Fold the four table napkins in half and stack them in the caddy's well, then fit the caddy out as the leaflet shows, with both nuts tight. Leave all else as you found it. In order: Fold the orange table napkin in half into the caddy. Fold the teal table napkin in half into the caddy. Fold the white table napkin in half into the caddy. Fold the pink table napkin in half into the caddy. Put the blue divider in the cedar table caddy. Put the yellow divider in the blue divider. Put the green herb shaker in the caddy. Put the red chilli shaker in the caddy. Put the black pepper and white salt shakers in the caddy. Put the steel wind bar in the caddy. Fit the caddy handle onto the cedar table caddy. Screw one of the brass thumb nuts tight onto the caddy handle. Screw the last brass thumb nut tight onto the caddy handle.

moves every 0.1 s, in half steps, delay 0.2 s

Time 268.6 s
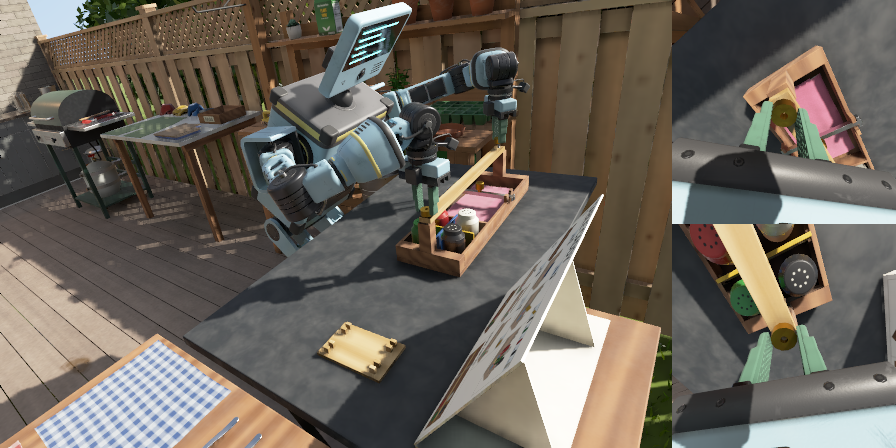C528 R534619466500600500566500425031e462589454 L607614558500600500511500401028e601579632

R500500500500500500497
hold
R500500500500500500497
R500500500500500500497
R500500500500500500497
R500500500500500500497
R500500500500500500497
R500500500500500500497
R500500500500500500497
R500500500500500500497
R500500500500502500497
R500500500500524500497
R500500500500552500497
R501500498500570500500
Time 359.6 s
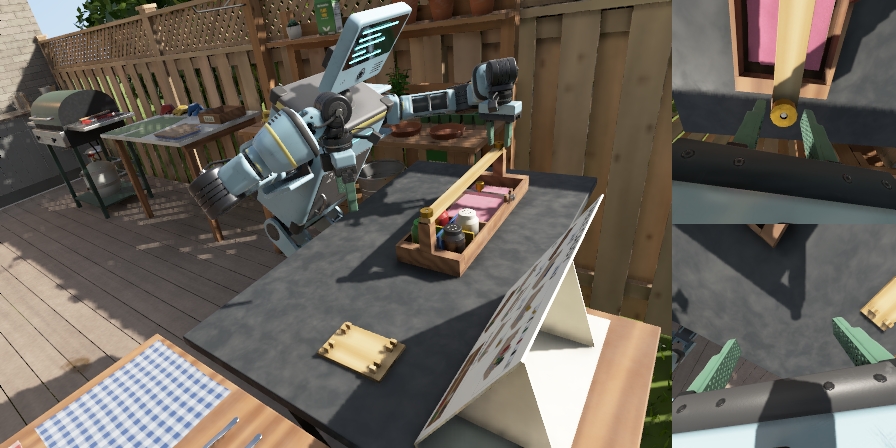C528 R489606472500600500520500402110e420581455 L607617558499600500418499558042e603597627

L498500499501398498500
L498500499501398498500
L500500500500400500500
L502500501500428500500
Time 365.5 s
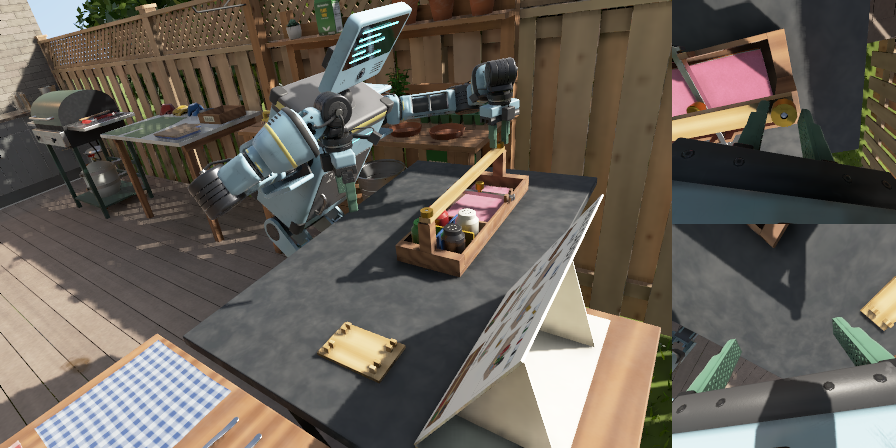C528 R489606472500600500520500402110e420581455 L607618558501600501590499544042e603597627

hold
L500500500500488500500
L500500500500450500500
L500500500500416500500
L500500500501402498500
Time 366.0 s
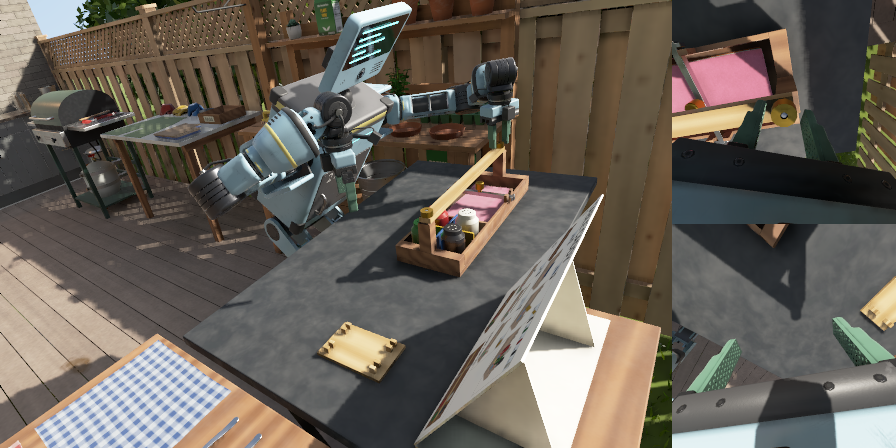C528 R489606472500600500520500402110e420581455 L607618558501600501586499551042e603597627

L500500500501398498500
L500500500500398500500
L500500500500400500500
L498500501501400498500
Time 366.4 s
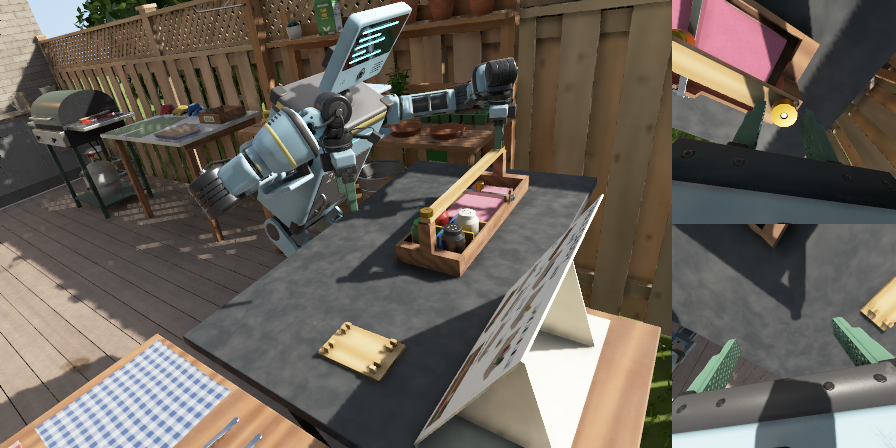C528 R489606472500600500520500402110e420581455 L607618558500600501522499598042e603596627

L498500499501400498500
L500500500500398500500
L500500500500398500500
L500500500500400500500
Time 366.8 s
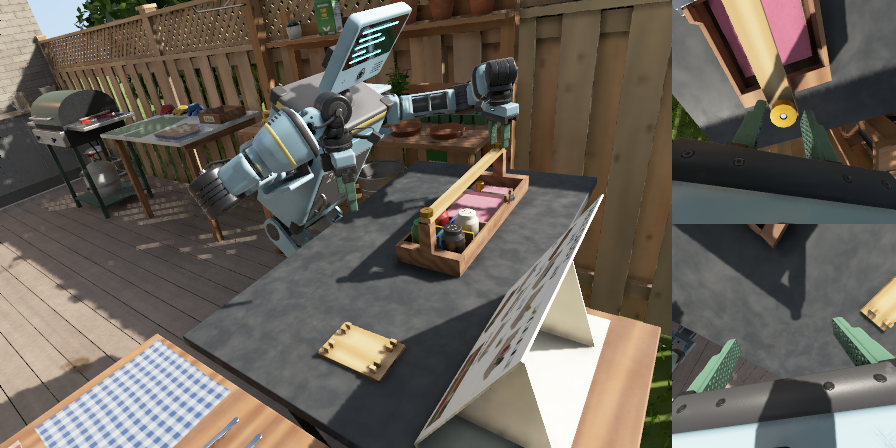C528 R489606472500600500520500402110e420581455 L607618558500600501450499586042e603597627

L500500500501400498500
L502500501501400498500
L500500500500398500500
L500500500500400500500
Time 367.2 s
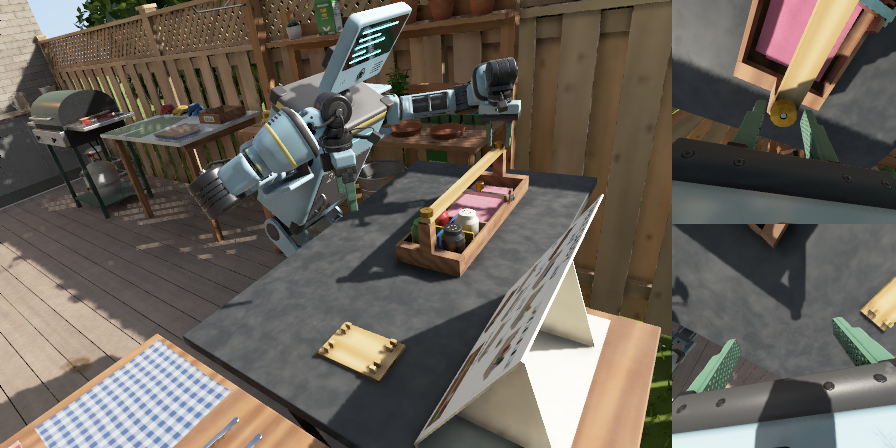C528 R489606472500600500520500402110e420581455 L607618558500600500404500529042e603597627

L500500500500400500500
L500500500500418500500
L500500500500456500500
hold
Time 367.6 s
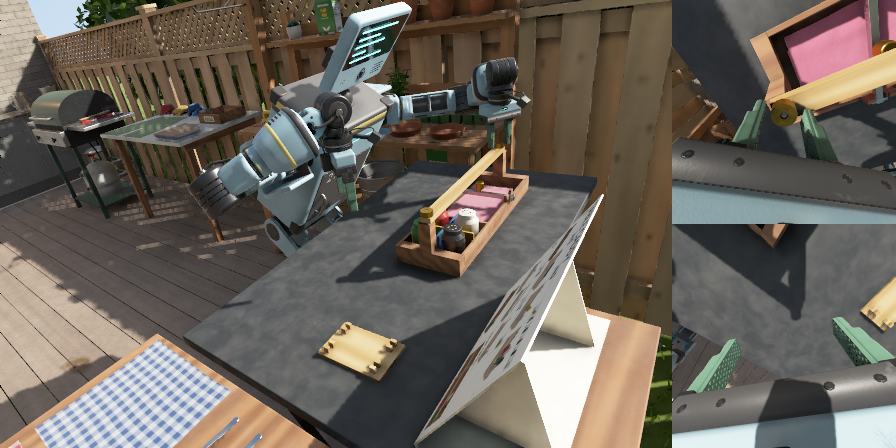C528 R489606472500600500520500402110e420581455 L607618558499600500408499461042e603597627

hold
hold
L500500500500500500500
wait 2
L500500500500500500497
hold
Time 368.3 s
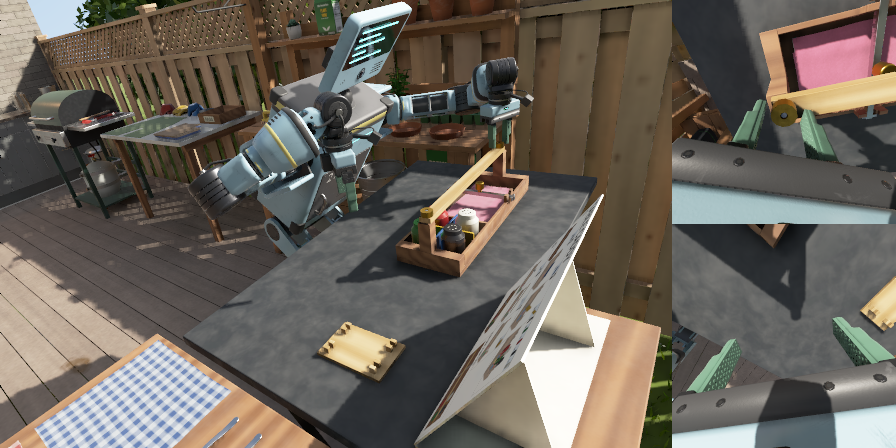C528 R489606472500600500520500402110e420581455 L607618558499600500410499456042e603597627

L500500500500500500497
hold
L500500500500500500497
hold
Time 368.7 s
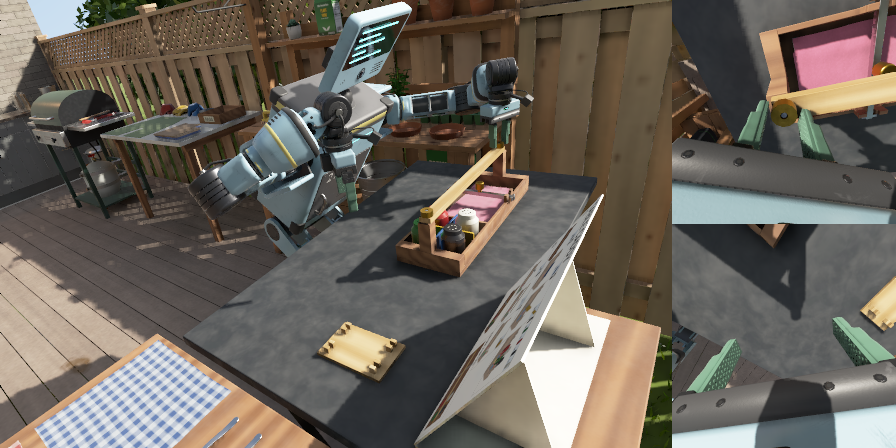C528 R489606472500600500520500402110e420581455 L607618558500600500410499456036e603597627

L500500500500500500497
hold
L500500500500500500497
hold
